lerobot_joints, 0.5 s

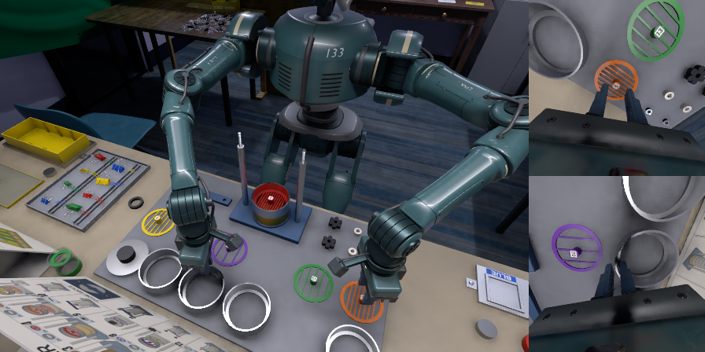R joints 92 4 -113 45 -72 75 -70, 603 -66 48, 0 0 -100, 95 31 0, 12. L joints 101 44 -117 83 -79 72 -31, 526 278 62, 0 0 -100, -92 -39 0, 30. Torso joints 347. Base. Camera 859 208 672, -64 -30 -70, -41 91 -2
{"right_j1.pos": 91.8, "right_j2.pos": 3.9, "right_j3.pos": -112.6, "right_j4.pos": 44.6, "right_j5.pos": -72.3, "right_j6.pos": 75.5, "right_j7.pos": -70.1, "right_grip.pos": 11, "left_j1.pos": 101.0, "left_j2.pos": 43.8, "left_j3.pos": -116.8, "left_j4.pos": 83.4, "left_j5.pos": -79.5, "left_j6.pos": 72.5, "left_j7.pos": -31.0, "left_grip.pos": 27, "t1.pos": 347.2, "forward.pos": 0.0, "left.pos": 0.0, "turn_left.pos": 0.0}

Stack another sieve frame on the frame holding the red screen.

{"right_j1.pos": 90.5, "right_j2.pos": 3.5, "right_j3.pos": -112.8, "right_j4.pos": 43.7, "right_j5.pos": -72.7, "right_j6.pos": 74.5, "right_j7.pos": -70.3, "right_grip.pos": 11, "left_j1.pos": 101.0, "left_j2.pos": 43.8, "left_j3.pos": -116.8, "left_j4.pos": 83.3, "left_j5.pos": -79.5, "left_j6.pos": 72.5, "left_j7.pos": -31.0, "left_grip.pos": 28, "t1.pos": 347.2, "forward.pos": 0.0, "left.pos": 0.1, "turn_left.pos": 0.0}
